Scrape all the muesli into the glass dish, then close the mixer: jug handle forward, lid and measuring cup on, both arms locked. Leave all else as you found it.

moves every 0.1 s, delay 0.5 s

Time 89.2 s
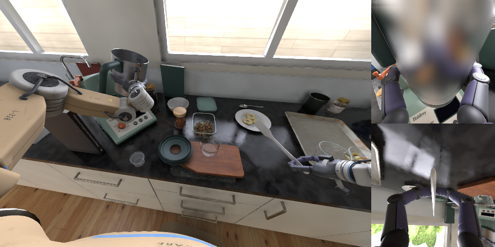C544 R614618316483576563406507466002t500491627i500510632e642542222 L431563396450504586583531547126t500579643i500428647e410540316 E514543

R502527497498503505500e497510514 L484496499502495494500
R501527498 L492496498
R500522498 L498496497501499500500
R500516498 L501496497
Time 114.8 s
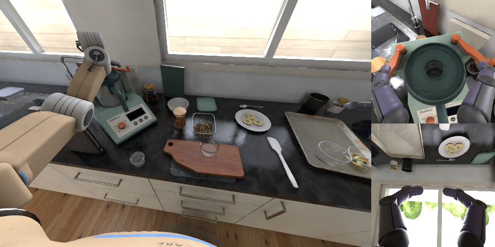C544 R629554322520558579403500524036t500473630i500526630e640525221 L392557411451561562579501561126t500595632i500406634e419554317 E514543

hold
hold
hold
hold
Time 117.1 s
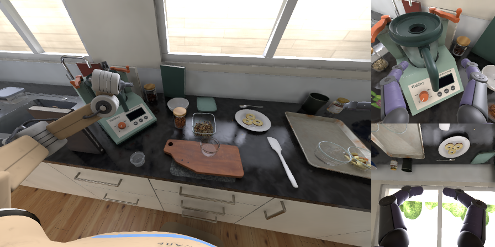C544 R629554322520558579403500524036t500473630i500526630e640525221 L419574386463548580590499543111t500568646i500440647e396570303 E514543

L532530472504524499500i500501500
L532525469502527500500t500498500
L527519466500530502500
L514511463497530506500
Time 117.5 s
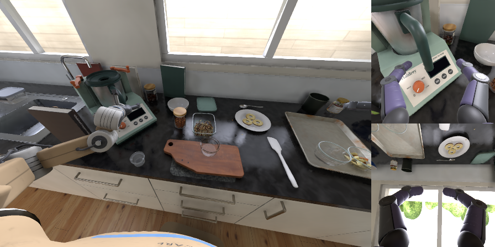C544 R629554322520558579403500524036t500473630i500526630e640525221 L426591378479541589597502523095t500558646i500446647e389582288 E514543

L503503460494529510500
L495498461493528513500
L492497462493528514500
L491498463491527514500
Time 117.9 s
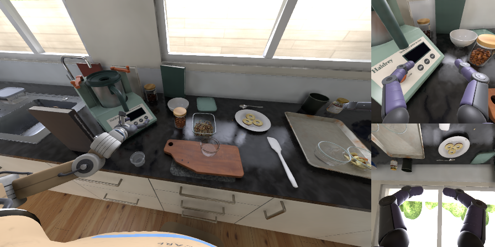C544 R629555323520558579403500524036t500473630i500526630e640525222 L441607366512534593599503486087t500554646i500451647e380584272 E514543

L490500465488526513500
L491502470486523510500
L491505474485520507500
L492506480486516505500
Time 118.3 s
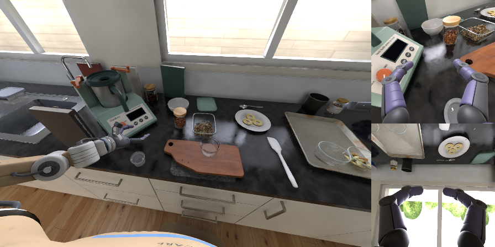C544 R629555323520558579403500524036t500473630i500526630e640525222 L445609350543544579584513447085t500551646i500449647e366558270 E514543

L492505486488512504500
L494503490491508503500
L496501493494506502500
L498500496
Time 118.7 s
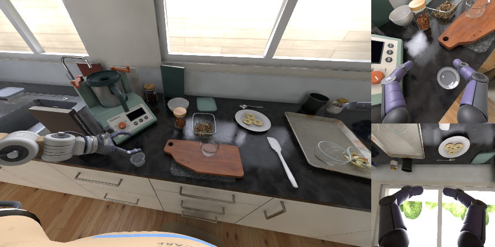C544 R629555323520558579403500524036t500473630i500526630e640525222 L442610336558560555559516421085t500551646i500449647e365533271 E514543

hold
hold
hold
hold
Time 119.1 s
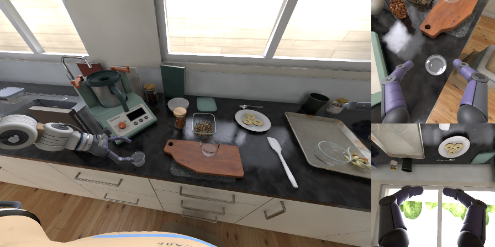C544 R629555323520558579403500524036t500473630i500526630e640525222 L440614327563573528539502408085t500551646i500449647e365531272 E514543

hold
hold
L500498499
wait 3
L502508500
L506517501
L508521502
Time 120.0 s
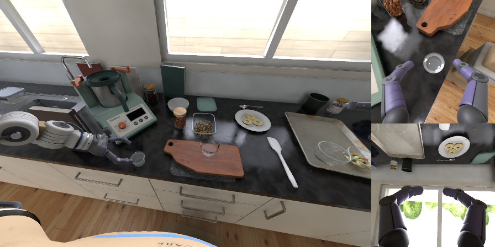C544 R629555323520558579403500524036t500473630i500526630e640525222 L440614327563574525537500407085t500551646i500449647e365532272 E514543

L507521502499500501500
L504518501
L503513500
L501512499
L500510498
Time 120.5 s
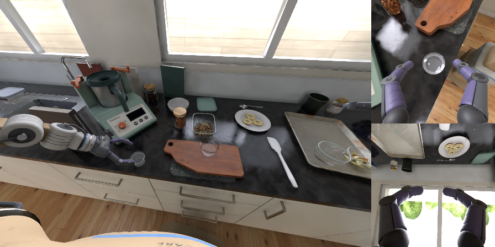C544 R629555323520558579403500524036t500473630i500526630e640525222 L441618327563574525536500407085t500551646i500449647e365539272 E514543

L499506498
hold
L500499499
hold
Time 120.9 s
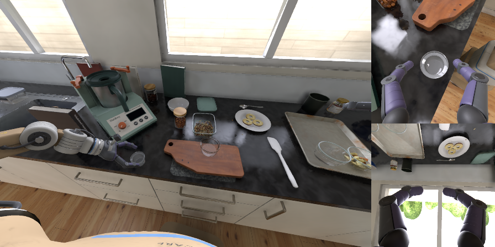C544 R629555323520558579403500524036t500473630i500526630e640525222 L443626328562574524536499407085t500551646i500449647e366554271 E514543

Lt500495500i500506500
Lt500489500i500512500
Li500512500
Lt500493500i500512500
